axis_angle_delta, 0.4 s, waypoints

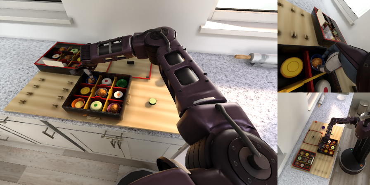R 636 -68 977, 0 0 -100, 99 10 0, 15, tips 13 19 104, 13 58 105, 5 36 62, -8 34 55, -18 32 50. Base. Camera 116 -41 1424, 53 -32 -79, -52 -85 0

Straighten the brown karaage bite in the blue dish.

position: 0.1 0.0 -0.2; rotation: -0.20 0.98 -0.01 0.1; gripper: 1.7; thumb: 0.0 0.0 0.0; index: 0.0 0.2 0.0; middle: 0.0 0.1 0.1; ring: 0.0 0.0 0.0; little: 0.0 0.1 0.1
base: 0.0 0.0 0.0
